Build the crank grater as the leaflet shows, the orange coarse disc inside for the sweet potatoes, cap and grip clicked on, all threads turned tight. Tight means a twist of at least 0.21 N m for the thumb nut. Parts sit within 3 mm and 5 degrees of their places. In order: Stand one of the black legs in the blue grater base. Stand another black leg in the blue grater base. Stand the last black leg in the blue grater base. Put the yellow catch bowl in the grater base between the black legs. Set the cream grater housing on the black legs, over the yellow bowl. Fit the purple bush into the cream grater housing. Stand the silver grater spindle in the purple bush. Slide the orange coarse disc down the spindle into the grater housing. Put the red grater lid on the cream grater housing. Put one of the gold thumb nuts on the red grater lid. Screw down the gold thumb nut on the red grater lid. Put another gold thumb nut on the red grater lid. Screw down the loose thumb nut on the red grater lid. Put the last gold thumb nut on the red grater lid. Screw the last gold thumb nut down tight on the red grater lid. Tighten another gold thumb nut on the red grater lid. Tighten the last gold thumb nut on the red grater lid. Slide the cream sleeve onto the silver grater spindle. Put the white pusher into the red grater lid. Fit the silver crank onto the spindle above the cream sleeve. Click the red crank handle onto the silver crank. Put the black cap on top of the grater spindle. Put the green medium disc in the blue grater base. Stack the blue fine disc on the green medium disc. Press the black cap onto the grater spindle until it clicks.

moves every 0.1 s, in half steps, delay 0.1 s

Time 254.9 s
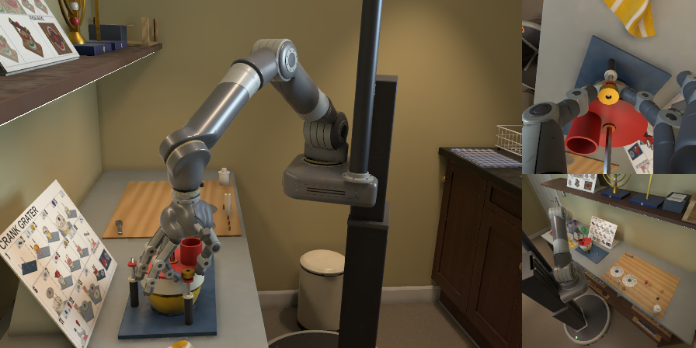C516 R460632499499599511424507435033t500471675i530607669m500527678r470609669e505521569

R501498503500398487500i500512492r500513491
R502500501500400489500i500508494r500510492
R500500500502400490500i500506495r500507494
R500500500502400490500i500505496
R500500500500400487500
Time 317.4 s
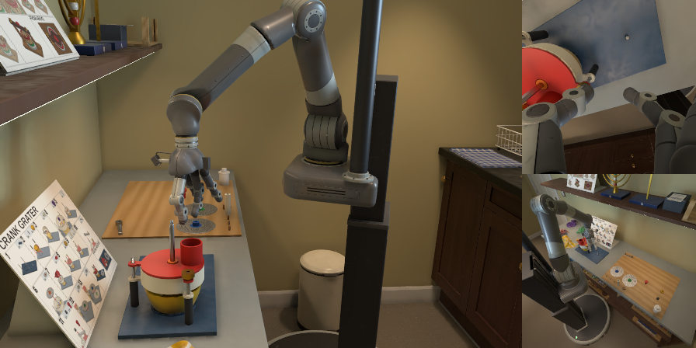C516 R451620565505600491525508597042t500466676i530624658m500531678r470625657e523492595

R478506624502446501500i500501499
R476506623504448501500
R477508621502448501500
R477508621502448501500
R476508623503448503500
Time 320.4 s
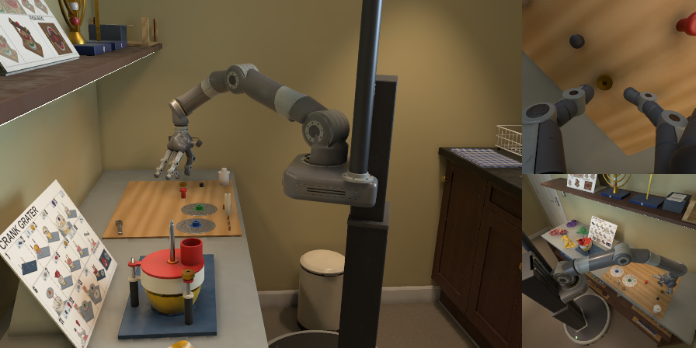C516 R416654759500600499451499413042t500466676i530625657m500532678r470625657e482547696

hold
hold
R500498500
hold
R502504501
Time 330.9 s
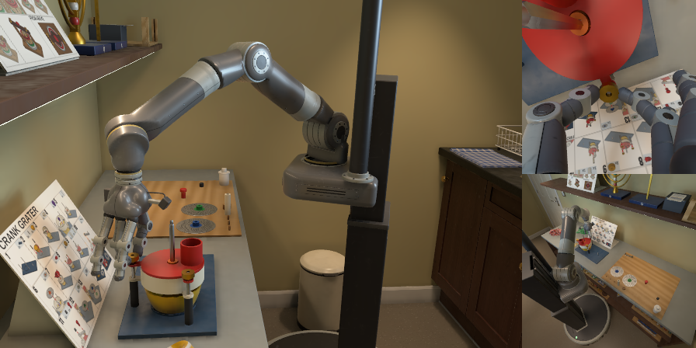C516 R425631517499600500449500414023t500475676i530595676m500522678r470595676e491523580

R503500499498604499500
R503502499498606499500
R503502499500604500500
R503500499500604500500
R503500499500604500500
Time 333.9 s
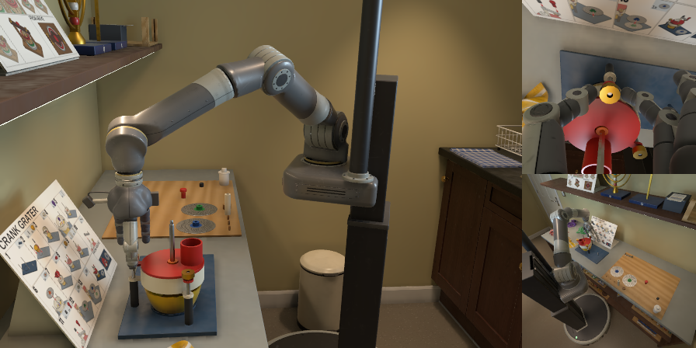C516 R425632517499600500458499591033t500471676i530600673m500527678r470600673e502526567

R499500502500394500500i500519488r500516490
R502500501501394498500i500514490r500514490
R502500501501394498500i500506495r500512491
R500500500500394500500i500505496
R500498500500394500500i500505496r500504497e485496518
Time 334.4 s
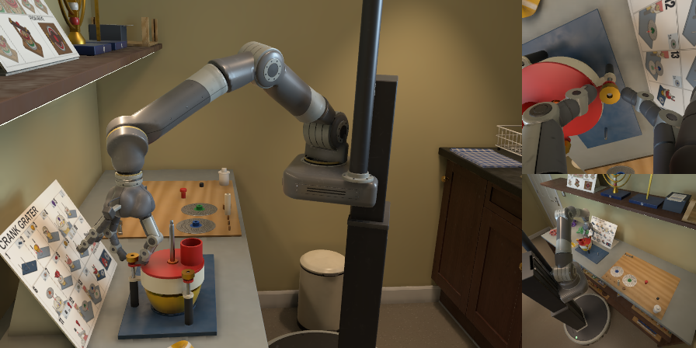C516 R425632517499600500400499510034t500470676i530621661m500527678r470623658e496523574

R502500501500394500500
R499500502500392500500
R499500502501392498500i500503498r500501499
R500500500501394498500r500502498
R500500500500394500500
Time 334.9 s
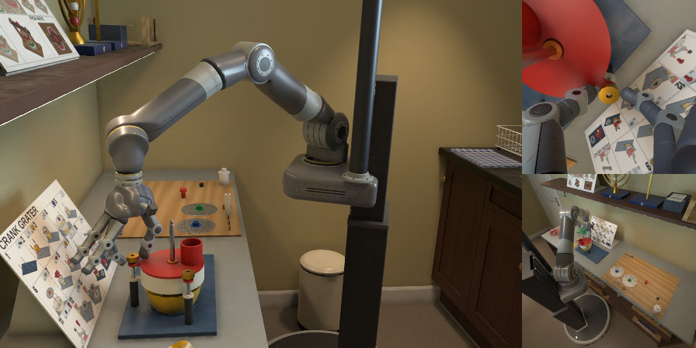C516 R425632517500600500441500419034t500470676i530624658m500527678r470623659e491523579

R500498500500394500500i500501499
R499498502502396501500
R499500502500398500500
R502502501500398500500
R499500502500398500500t500503500m500497500r500502498
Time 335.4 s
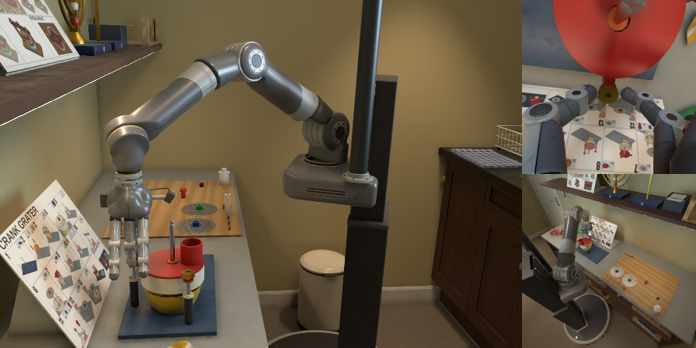C516 R425632517500600500538500408034t500470676i530625657m500527678r470623659e486524585

R500500500500400500500t500503499i500499501m500496499
R500500500500400500500t500501500i500500501m500499500
R500500500502430501500t500506498i500499501m500491497r500502498
R500500500500474500500t500516495i500495504m500476491r500499501
R503500499500526500500t500500501i500500499m500500501r500503497
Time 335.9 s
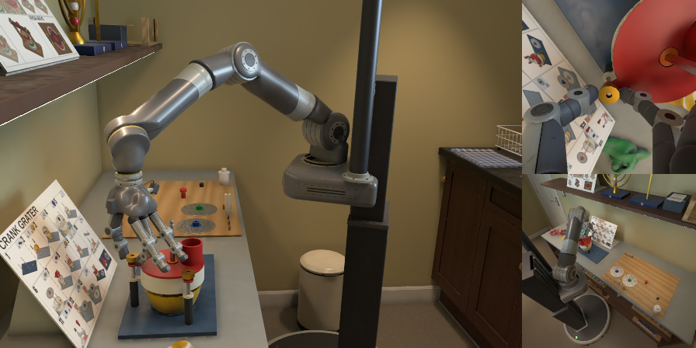C516 R425632517500600500589500455024t500474675i530621660m500522677r470621660e482525589

R500498500500574500500t500507498i500501499m500490497r500501499
R500498500500596500500t500514495i500501500m500479492r500498502
R500500500500602500500t500516494i500496503m500477490r500493505e521494478
R500498500500602500500t500513496i500493505m500482493r500492506
R502498501500602500500t500511497i500492506m500484495r500492506
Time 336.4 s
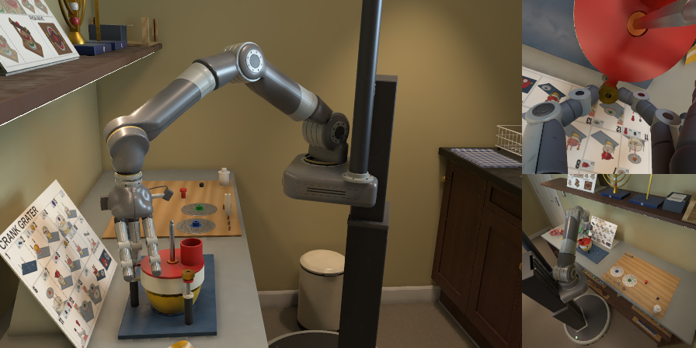C516 R425632517500600500524500403022t500475675i530615665m500521677r470615665e487524584

R502498501499602502500t500510497i500492505m500487495r500492505
R502498501499604502500t500509497i500492505m500488496r500492505
R502498501500606500500t500507498i500493504m500489497r500494504
R502498501498606499500i500492504m500490497r500493504
R502498501498606499500t500506498m500491497r500495503
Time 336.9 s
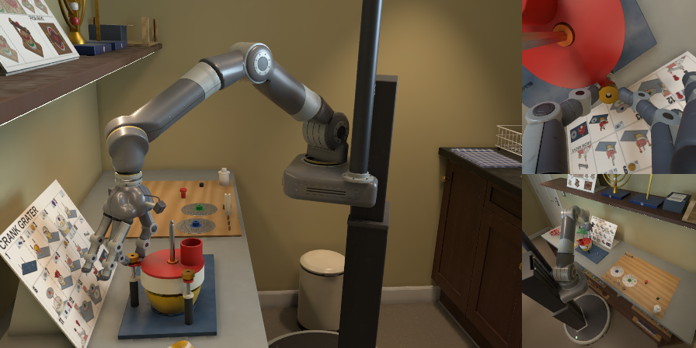C516 R425632517500600500430500429023t500475675i530603672m500522678r470604672e492523579

R502498501500606500500t500505499i500494503m500492498
R502500501500606500500t500504499i500495502m500493498r500498501
R502500501500606500500i500497501m500494498r500500499
R502500501500606500500t500503499i500502499m500495498r500501499
R503500499500606500500t500502499i500506497m500496498e525506473
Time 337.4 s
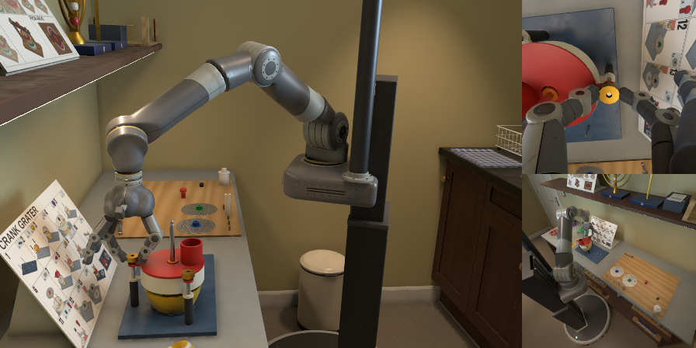C516 R425632517500600500403500524024t500475676i530597675m500522678r470601674e497524573

R503498499500606500500i500508496m500496499r500504497
R500498500500606500500t500503499i500506497m500493498r500504497
R500500500499606502500t500505498i500501500m500488496r500501500
R502500501499606502500t500506498i500496502m500486495r500496502
R502498501500606500500i500494503m500487496r500493504
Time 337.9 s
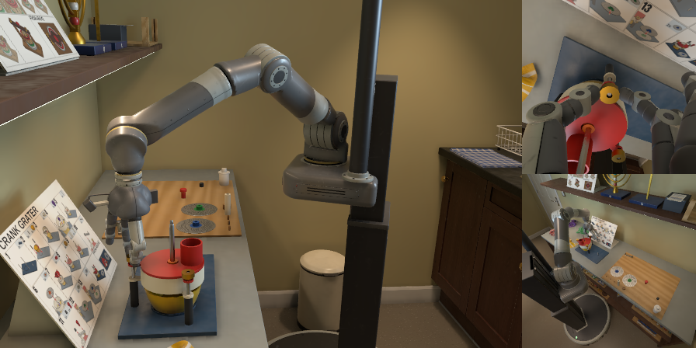C516 R425632517499600500471500596023t500476675i530603672m500522678r470603672e503526566

R502498501500604500500i500494503m500488496r500494503
R502498501500606500500i500495502m500489497r500495502
R503500499500606500500i500496502
R501498498500584500500t500505499m500490497r500498501
R502498501500542500500m500491497r500499501
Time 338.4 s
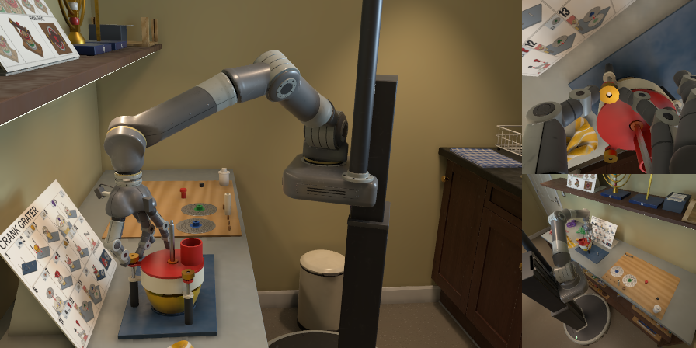C516 R425632517500600500562500578023t500476675i530596676m500522678r470596676e508530560

Rt500504499m500492497
Rt500504499i500501499m500493498r500501500
Rt500503499i500504498m500495498r500504498
R501500498t500502499i500502499m500497499r500502499
Rt500501500i500499501m500499500r500499500
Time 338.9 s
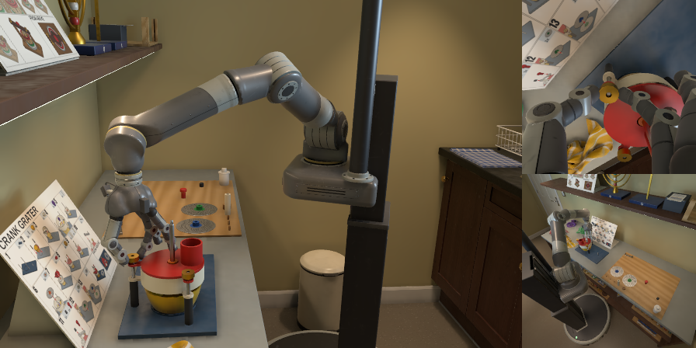C516 R425632517500600500566500575024t500475676i530598675m500523678r470598675e508531560

R502500501500478500500t500499500m500501500
R502502501500434500500t500497500m500502500r500498501
R499500502500404500500t500496500m500503500e485486518
R499500502500394500500t500496500m500503500
R500500500500394500500t500498500
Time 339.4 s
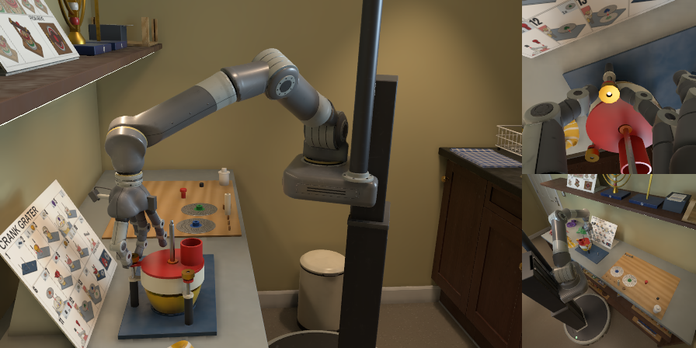C516 R425632517500600500507500600031t500471676i530596676m500526678r470595676e505528563

R499498502500394500500t500499500i500512494m500502500r500512494
R499498502500394500500t500499500i500517490r500517491
R500498500500394500500i500520487r500516490
R500500500500394500500i500515490r500514490
R500500500500394500500i500512491r500513490
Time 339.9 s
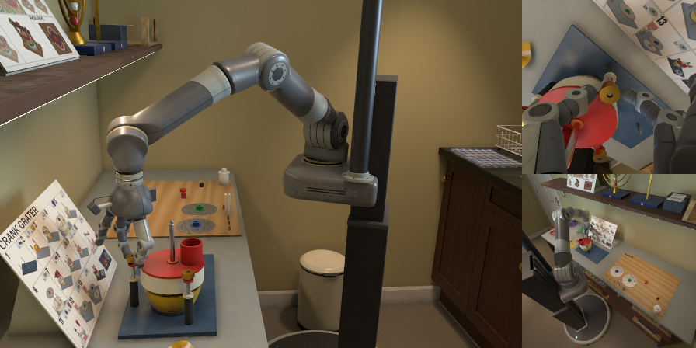C516 R425632517499600500418499557035t500470676i530617664m500528678r470614666e499524570

R501500503501396498500
R501500503501396498500
R500500500500394500500
R500500500500394500500
R500500500500394500500i500501499r500501499
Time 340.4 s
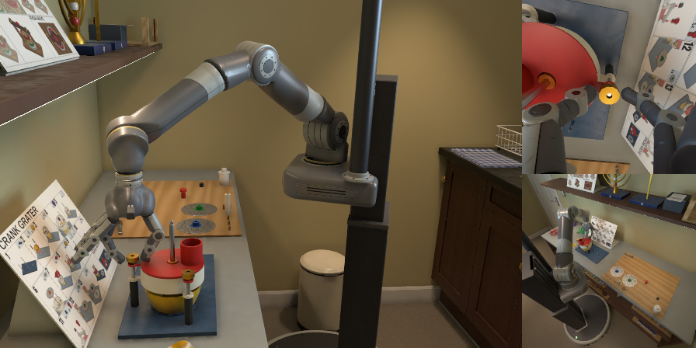C516 R425632517500600500409500459035t500470676i530623659m500528678r470623659e493523577

R500500500500394500500
R499500502500394500500
R499500502502396501500e486502514
R499500502502396501500
R501500498500394500500
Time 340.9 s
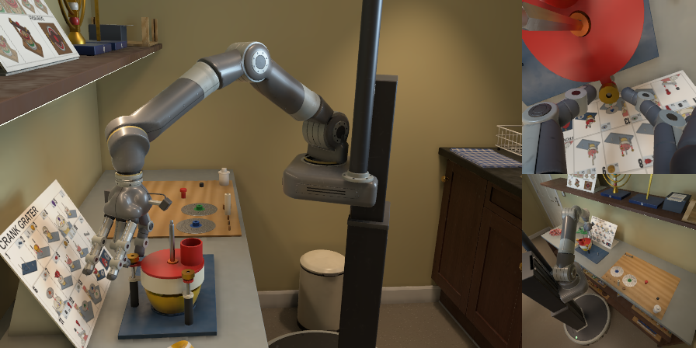C516 R425632517499600500488500401035t500470676i530624658m500528678r470624658e488523582

R499500502500394500500i500501499r500501499
R499500502500398500500
R502500501501400498500t500505500m500495500
R500500500503400499500
R500500500500412500500t500502500m500498500
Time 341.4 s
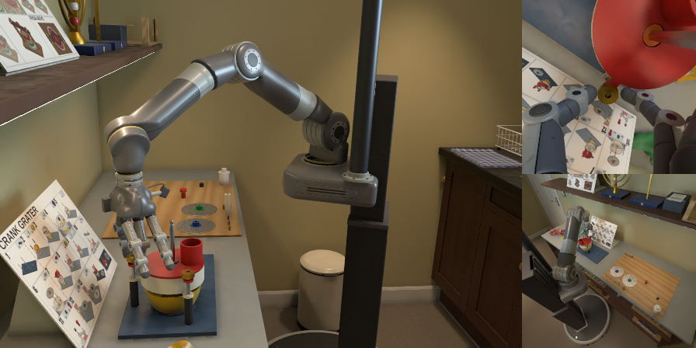C516 R425632517500600500577500437028t500473676i530625657m500524678r470625657e483525587

R502500501500450500500t500508498i500497503m500488496r500497503
R500500500500500500500t500514495i500493506m500479492r500493506
R501500498500552500500t500512496i500493506m500483494r500493506
R500498500500588500500i500492506m500485495r500492506
R500498500500600500500t500509497i500492506m500486495r500492506
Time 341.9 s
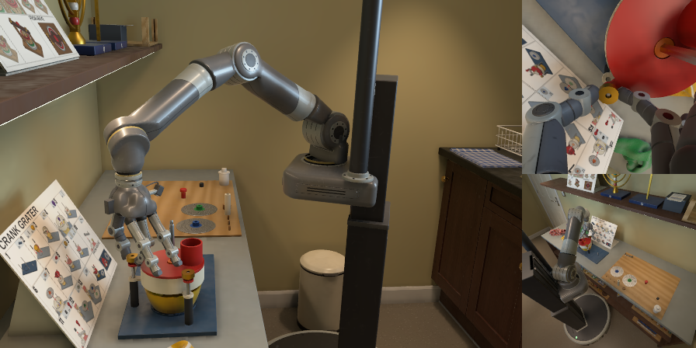C516 R425632517500600500567500426023t500475675i530617663m500521677r470617663e484524587

R500498500499602502500i500492506m500487496r500492506
R500498500499602502500t500508498i500492505m500488496r500492505
R500498500500602500500i500492505r500492505
R500498500500604500500i500492505m500489497r500492505e523496477
R502498501500606500500t500507498i500492504m500490497r500492505
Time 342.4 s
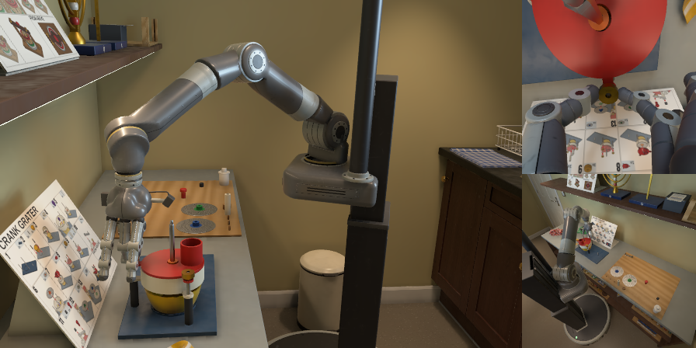C516 R425632517500600500474500403023t500475676i530605672m500522678r470605671e489523581

R502498501500606500500m500491497r500494503
R500500500498606499500t500505498i500496502m500492497
R499500502499606502500t500504499i500496502m500493498
R502500501499606502500i500498501m500494498r500499500
R502500501500606500500t500503499i500501499r500501499
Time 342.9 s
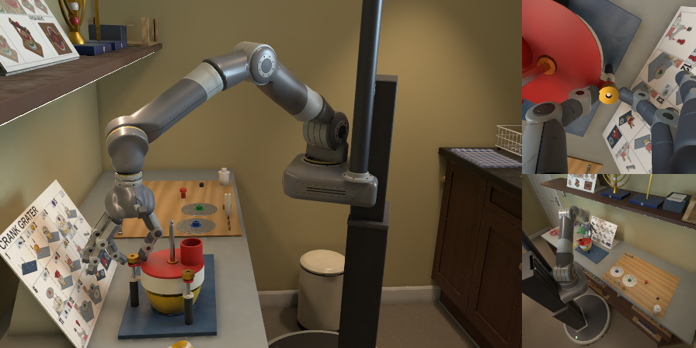C516 R425632517499600500404499472024t500475676i530597675m500522678r470599675e494523576

R502500501500606500500i500504498m500494498r500502499
R502500501500606500500i500505497r500504498
R502500501500606500500m500493498
R502500501500606500500
R502500501499606502500t500503499i500499500m500491497r500499500e527508474
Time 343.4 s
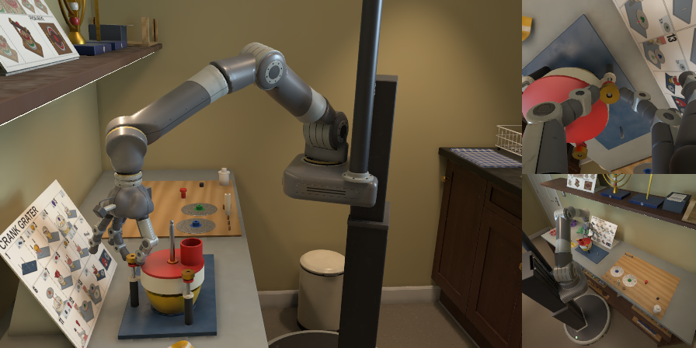C516 R425632517500600500427500569024t500476675i530602672m500523678r470602673e499525570

R502500501499606502500t500504499i500498501r500498501
R502498501500606500500i500497502r500497501
R502498501500606500500r500498501
R500500500500606500500i500498501r500498501
R502500501500606500500
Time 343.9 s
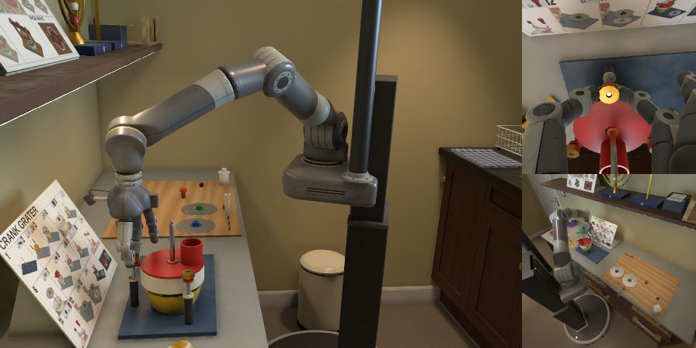C516 R425632517500600500522500598023t500475676i530599674m500522678r470599674e505528563

R501498498499600502500
R503498499499564502500
R503498499500522500500
hold
R500500500t500504499i500501499m500493498r500502499
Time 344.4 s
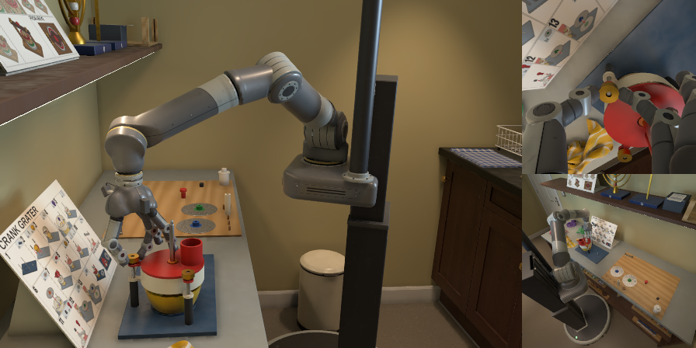C516 R425632517500600500566500575023t500475676i530598674m500522678r470598674e508531560

Rt500503499m500495499
Rt500501500i500501500m500498500r500501500
R500500500500494500500t500499500i500500501m500501500r500499501
R500500500500458500500t500498500i500499501m500502500
R500500500500416500500t500497500m500503500
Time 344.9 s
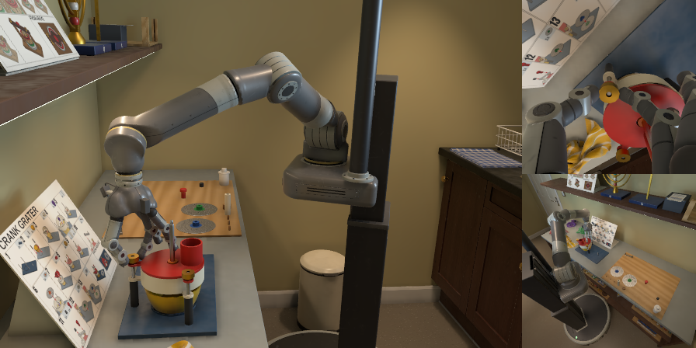C516 R425632517500600500554500584026t500474676i530599674m500524678r470599675e508530561

R499500502500396500500t500496500m500503500
R499500502500394500500t500497500
R500500500500394500500i500505497m500502500r500505497
R502500501500394500500i500515491r500515491
R500498500500394500500i500519489r500516490
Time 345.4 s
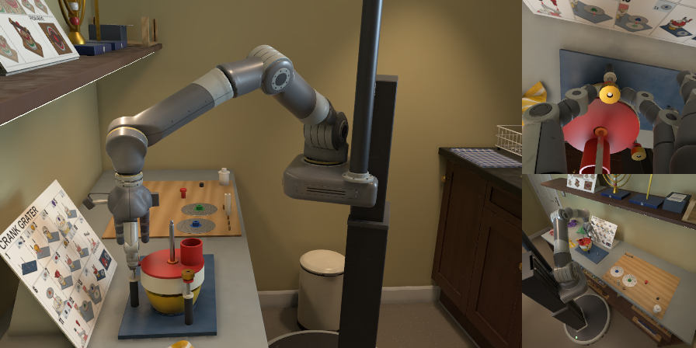C516 R425632517499600500457500590034t500470676i530604672m500527678r470604672e502526567

R499498502500394500500i500518488r500516489e482492519
R501500503501396498500i500511491r500512491
R503502503501394498500
R499502502500394500500t500499500
R499502502500394500500
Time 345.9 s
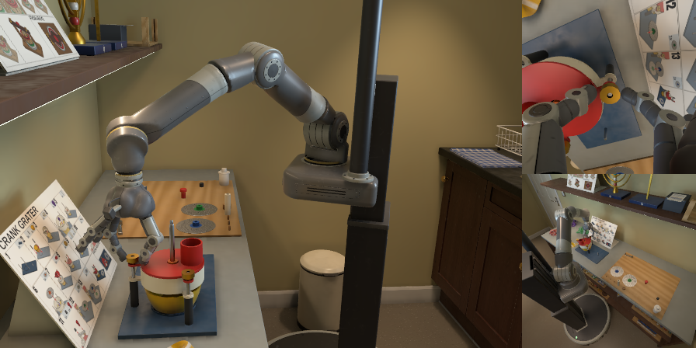C516 R425632517500600500400500509034t500470676i530622659m500528678r470622659e496524574

R502502501502394501500i500501500
R499500502502394501500
R499500502500394500500
R499500502500394500500
R500500500500396500500
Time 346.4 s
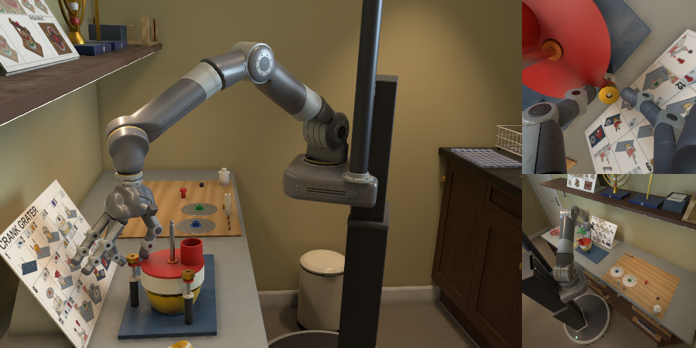C516 R425632517500600500433500425034t500470676i530623658m500528678r470622659e492523579

R501502498500396500500
R500502500500394500500
R499500502500394500500i500501499r500501499
R499498502502396501500r500502498
R500500500502398501500t500502500i500502498m500497500r500502498
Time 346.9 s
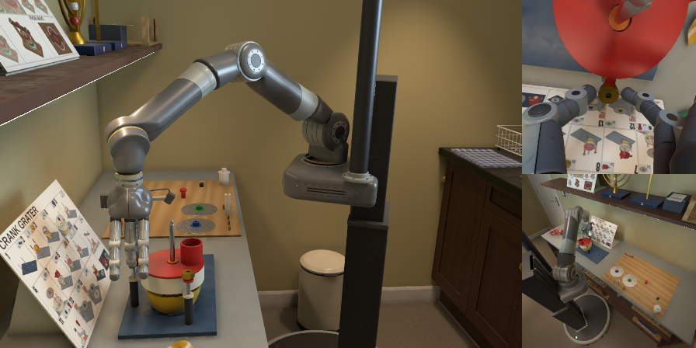C516 R425632517499600500539500408035t500470676i530623659m500528678r470623658e485524585

R501500498501400498500t500505500i500502498m500495500
R500500500501402498500
R499498502500430500500t500501500
R501500503t500507498i500500499m500490497r500496503
R502502501500526500500t500511496i500496503m500482493r500493506
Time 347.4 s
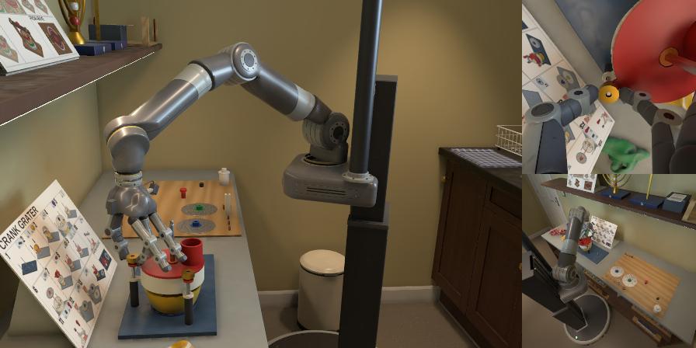C516 R425632517500600500589500455026t500474676i530621660m500523678r470623658e482525589

R500500500500574500500t500512496i500493506m500482493r500492506e517494483
R500500500500596500500i500494505r500492506
R500498500500602500500t500510497i500495503m500485495r500492506
R500498500500602500500i500496503r500492505
R502498501499602502500i500498501r500492505
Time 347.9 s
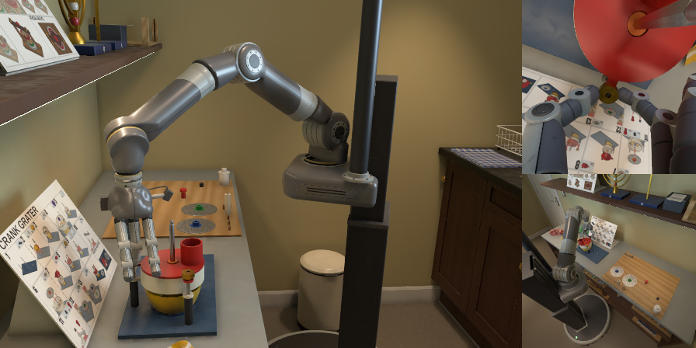C516 R425632517500600500524500403023t500475675i530608670m500521677r470611667e486524584

R502498501499602502500t500509497i500501500m500486495r500492505
R502500501500604500500r500493504
R502500501500606500500t500508498i500498501m500486496r500493504
R502498501500606500500i500499501m500487496r500493504
R504500499498606499500r500494503
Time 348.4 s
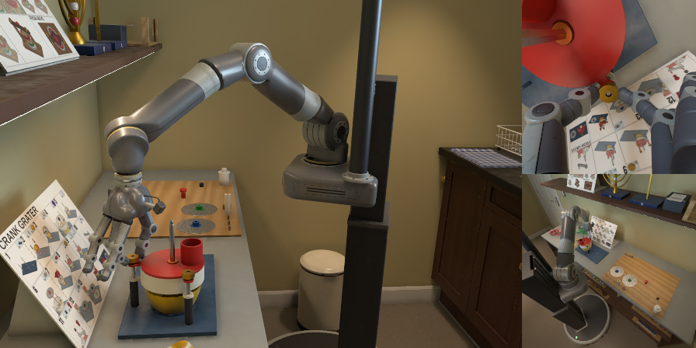C516 R424632517499600501430500428023t500475675i530605672m500521678r470600674e491523579

R505500498498606499500t500507498m500489496r500495503
R503500497500606500500t500505499m500490497
R503500497500606500500t500504499m500492497r500498501
R503500497499606502500m500493498e527502474
R503500497499606502500t500503499i500503498m500494498r500501499
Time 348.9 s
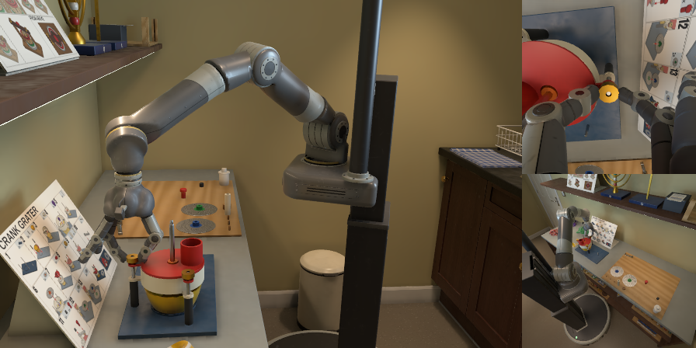C516 R425632517500600500403500523023t500475675i530606672m500522678r470595676e497524573

R501500496498606499500i500504497r500504498
R501500498498606499500t500502499i500505497m500494498r500506497
R501500498499606502500i500505496m500492497r500506497
R503500499499606502500t500503499i500504497r500503499
R503500499500606500500t500504499i500500499m500490497r500499501
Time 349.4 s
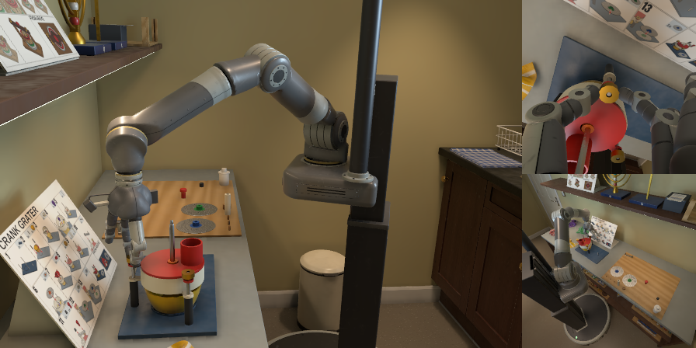C516 R425632517499600500470500595024t500475675i530610668m500523678r470601673e503526567

R500500500500606500500t500506499i500494503m500487496r500496502
R501500498500606500500t500506498i500492505r500495502
R503500499500606500500i500492505m500488496
R501500498500584500500t500504499i500492504m500490497r500497501e522518476
R500500500500542500500t500503499i500496502m500491497
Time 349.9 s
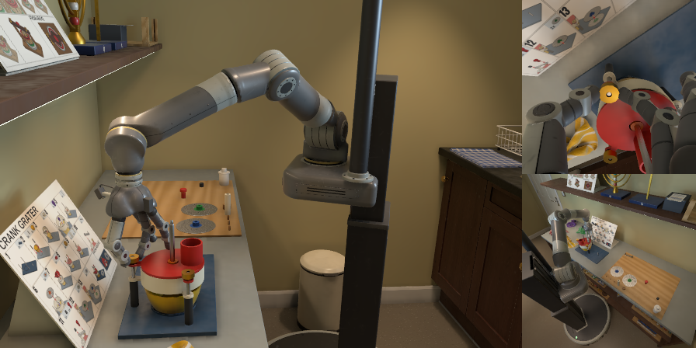C516 R425632517500600500562500579023t500476675i530600674m500522678r470596676e508530560

Ri500497501m500492497
R500500500500500500500i500498501r500501500
Rt500503499i500499500r500502499
Rt500504499m500491497
Rt500502499m500495498
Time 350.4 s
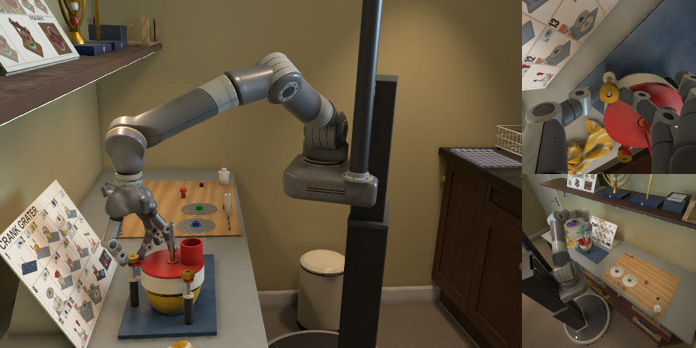C516 R425632517500600500565500576024t500475675i530597675m500522678r470596675e509531559

Rt500501500m500499500r500499500
R502500501500478500500t500499500m500501500r500499501
R502500501500438500500t500497500m500503500
R500500500500408500500t500496500m500504500
R499500502500398500500
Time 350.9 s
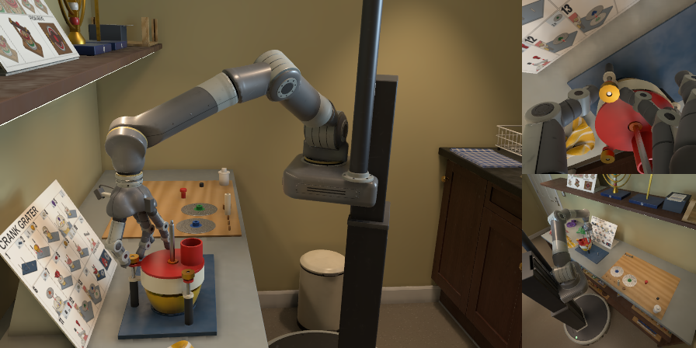C516 R425632517500600500529500596029t500473675i530597675m500526678r470596676e506529562

R499500502500396500500
R500498500500398500500i500508496m500501500r500508496
R500498500500398500500t500499500i500517490m500501500r500517491
R500498500501398498500i500520488r500520488
R501500503501398498500i500517488r500515490
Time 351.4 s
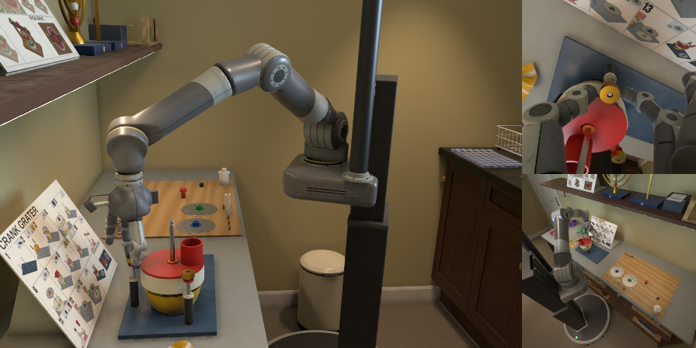C516 R425632517500600500435500576034t500471676i530613666m500528678r470611668e500525569

R499500502500398500500i500510492r500510492
R500500500500398500500r500507494
R502500501500398500500t500499500i500505496
R500500500500398500500t500504500i500506495m500495500r500505496
R499500502500398500500
